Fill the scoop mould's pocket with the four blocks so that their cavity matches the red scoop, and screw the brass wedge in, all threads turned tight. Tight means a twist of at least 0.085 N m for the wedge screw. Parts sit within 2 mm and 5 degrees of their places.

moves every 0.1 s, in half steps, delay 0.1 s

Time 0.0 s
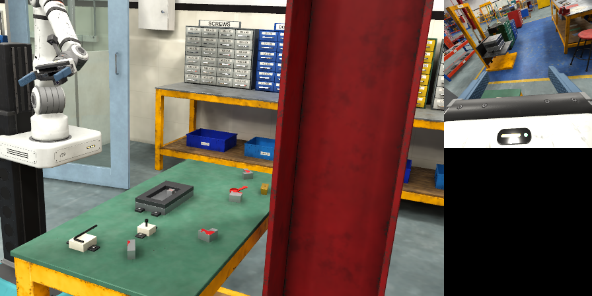C516 R366550575483523404404520522110e329483693

hold
B504500497
B515500491
B527500482
B534499473
R502502496 B533500470
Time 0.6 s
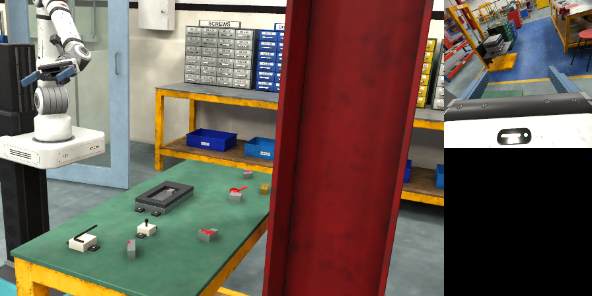C516 R371550571482523404405520523110e334483690

B525499473
B513499483
R498500502 B510498494
R498498504 B517498504
B529498514
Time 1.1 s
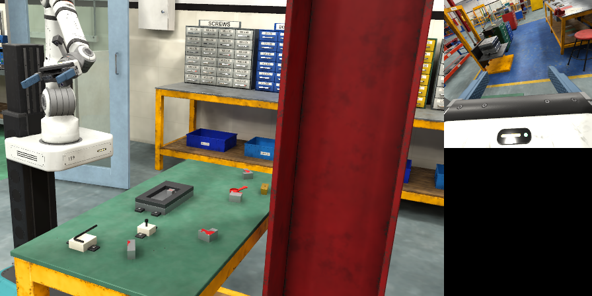C516 R372550564477523405406520528110e343483684

B538499525
B545500536
B549501544
R504500500 B550502546
B548502547
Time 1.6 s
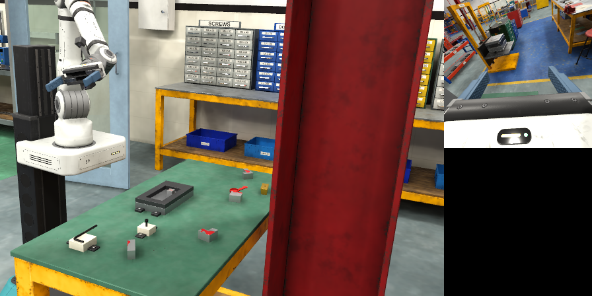C516 R397550555481523404405520523110e360483675

B543503545
B534503538
B523503529
B511504516
R494498500
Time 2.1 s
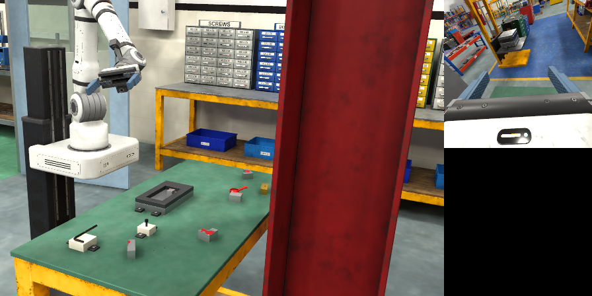C516 R425550552491523403403520514110e377483666

hold
hold
R502502500
hold
hold
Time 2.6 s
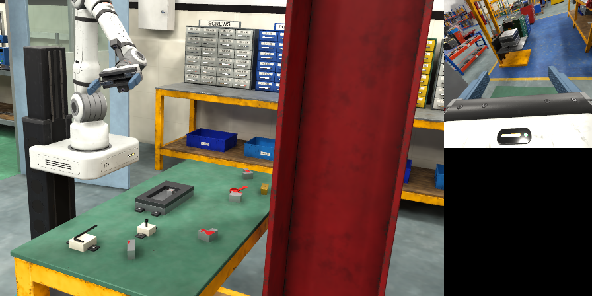C516 R424550552491523403403520514110e378483666

hold
hold
R500506504508504492460 B500500500
R500514510518508482460
R504526522532516466460
R510538532544526452464
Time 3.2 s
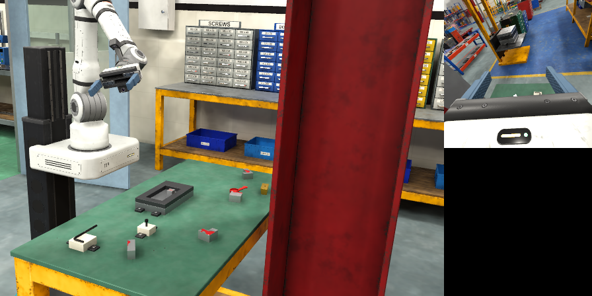C516 R424551553490528405405524517098e377483667

R526546544550534438500
R544550552552538432500
R564552560552540430500
R580552560550544428500
R596554558548548428500
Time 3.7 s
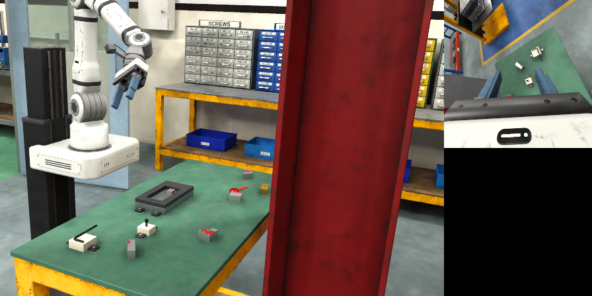C516 R432562564492568427436552556062e377483667

R610556556548550430500
R624556551546550436500
R630556545544550440500
R634556537540548446500
R634556531536542454500
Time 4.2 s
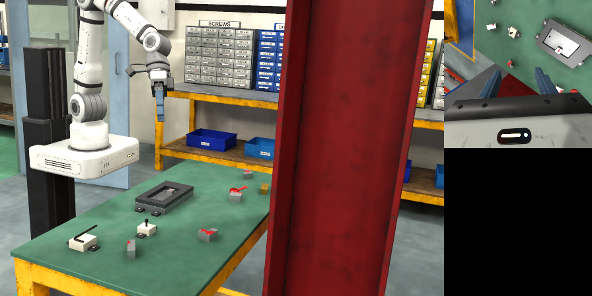C516 R460575577514590458498543590062e387484658

R634556525532534462500
R634558519526526468500
R632560515518516478500
R626564517514508488500
R614570532518500508500
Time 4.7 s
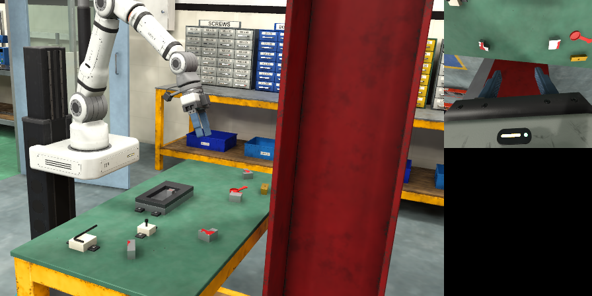C516 R493589582533591474533515593062e407491646

R596574554524494526500
R570572576528492540500
R546564584528492546500
R524544570520492538500
R510526546514494526500
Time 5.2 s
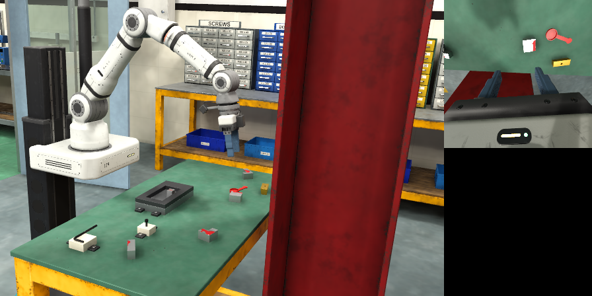C516 R515606596512599494529503596062e433506639

R502510522506498512500
hold
hold
hold
R498504500
